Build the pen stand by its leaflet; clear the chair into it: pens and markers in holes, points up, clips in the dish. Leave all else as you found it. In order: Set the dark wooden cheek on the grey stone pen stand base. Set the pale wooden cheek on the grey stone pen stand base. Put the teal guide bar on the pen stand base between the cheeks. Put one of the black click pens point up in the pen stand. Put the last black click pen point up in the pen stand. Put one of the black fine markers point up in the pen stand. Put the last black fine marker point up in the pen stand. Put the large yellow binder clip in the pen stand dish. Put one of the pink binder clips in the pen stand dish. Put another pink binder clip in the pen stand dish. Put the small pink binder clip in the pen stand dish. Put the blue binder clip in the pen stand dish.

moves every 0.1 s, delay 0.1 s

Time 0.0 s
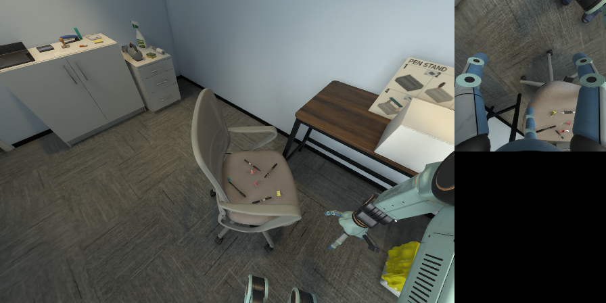C550 R623693305500600500403500524142t500418647i571541647m429541647e597551280 E515550

hold
E492499
E471497
E440494
E408490
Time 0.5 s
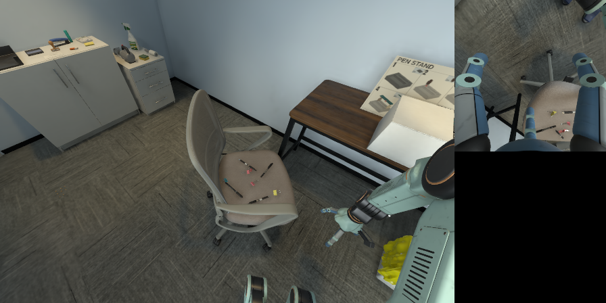C550 R618693312500600500402500518142t500418647i571541647m429541647e594551286 E511549

E379487
E360485
E350484
E352485
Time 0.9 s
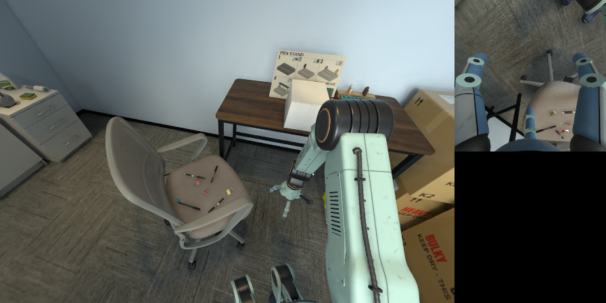C546 R552695361500600500409500459142t500418647i571541647m429541647e547553326 E477546

E365486
E387488
E417491
hold
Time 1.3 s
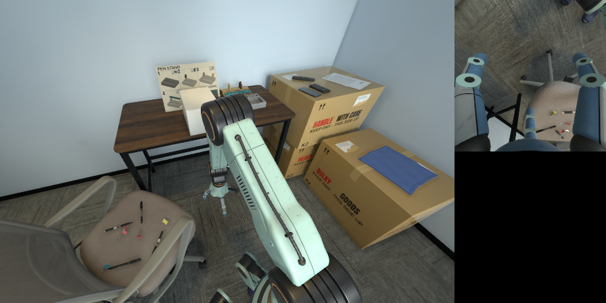C543 R485696368500600500438500421142t500418647i571541647m429541647e497554335 E449543

hold
hold
hold
hold
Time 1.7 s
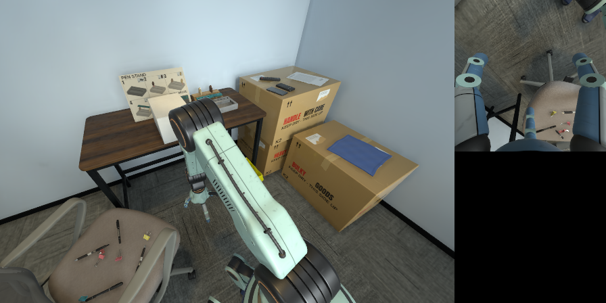C543 R469696365500600500448500415142t500418647i571541647m429541647e485554333 E442542

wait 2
R503493509499501500500t500507500i494497500m506497500
R507486520499502500500t500512500i490494500m510494500
R512479530498503500500t500511500i490494500m510494500
R515475535498504499500t500509499i491495499m509495499
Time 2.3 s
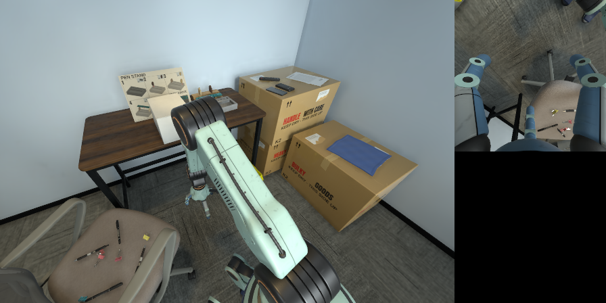C543 R470693369500600499447499415134t500425647i565538647m435538647e487553334 E442542

R518470541498504499500t500506500i491495500m509495500
R521466544498504499500t500505500i490495500m510495500
R523463546498505499500t500505500i490494500m510494500
R523462546499505500500t500507500i490494500m510494500
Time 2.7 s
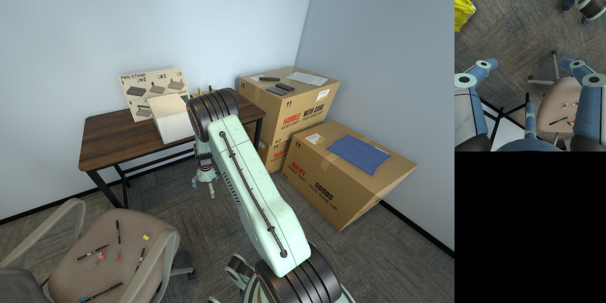C543 R478680386501600496442497419110t500435647i553531647m447531647e495550337 E442542

R523462544500505500500t500508500i490494500m510494500
R524462544500506500500t500508500i490494500m510494500
R525461543501506501500t500508500i490494500m510494500
R526460543502506501500t500508500i490494500m510494500
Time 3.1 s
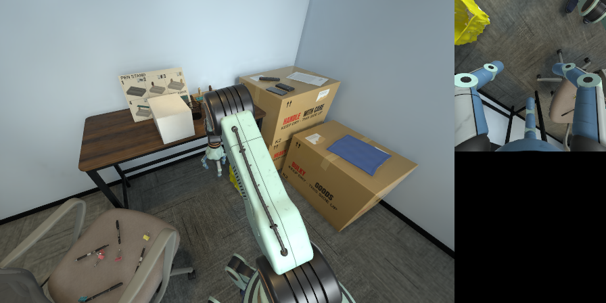C543 R488663405500600495435496424085t500444647i541524647m459524647e504549341 E442542

R526460542503506502500t500509500i489494500m511494500
R527460540503507502500t500511500i489494500m511494500
R527460539504508503500t500512500i489494500m511494500
R528459539506508504500t500512500i495497500m505497500
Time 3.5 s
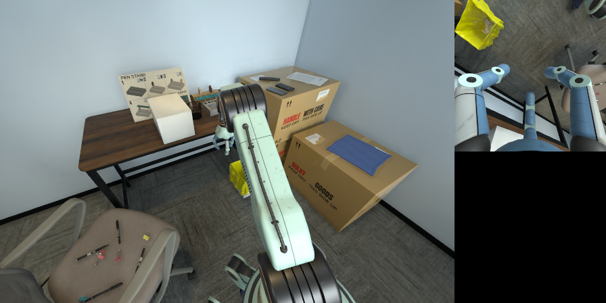C543 R499646424497600498428496430059t500455647i529517647m471517647e512550345 E442542

R528459539507508504500t500512500i496497500m504497500
R529458538508508504500t500512500
R528460536509508505500t500507497i488493495m512493495
R527462533510508505500t500504500i499500500m501500500
